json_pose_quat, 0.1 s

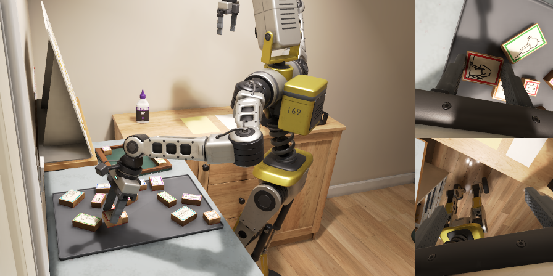R 386 -253 451, 0 0 -100, 0 -100 0, 110. L 233 647 81, 19 32 -93, 86 -51 0, 51. Base. Camera -419 1330 756, 43 -80 -42, -86 -50 7
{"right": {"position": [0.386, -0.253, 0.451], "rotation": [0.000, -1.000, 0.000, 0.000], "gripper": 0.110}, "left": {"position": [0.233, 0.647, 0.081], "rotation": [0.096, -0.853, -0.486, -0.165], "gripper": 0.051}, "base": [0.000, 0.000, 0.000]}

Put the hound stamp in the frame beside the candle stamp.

{"right": {"position": [0.386, -0.254, 0.451]}, "left": {"position": [0.233, 0.632, 0.081], "rotation": [0.064, -0.928, -0.319, -0.180], "gripper": 0.042}}
